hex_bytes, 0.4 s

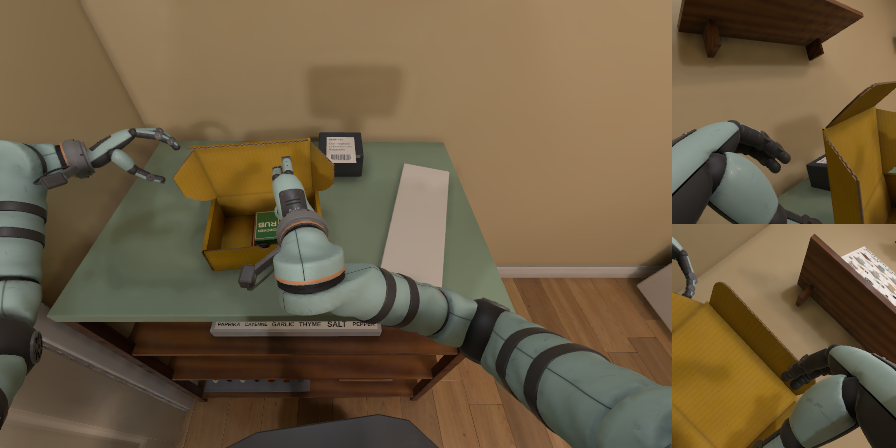R -78 342 355, -15 71 69, -16 -71 69, 78, tips 13 -7 104, 18 83 105, 3 84 105. L -321 355 458, 75 65 12, -34 54 -77, 56, tips 13 -5 105, 18 -74 106, 3 -74 105. Base. Camera 542, 1 76 65, 100 -1 0

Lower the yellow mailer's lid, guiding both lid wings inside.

4147A77C881584B7EC3C58028068097FE7EE7F88017EB80A8067FE8028008008004E0800800800800800800800800800800800800
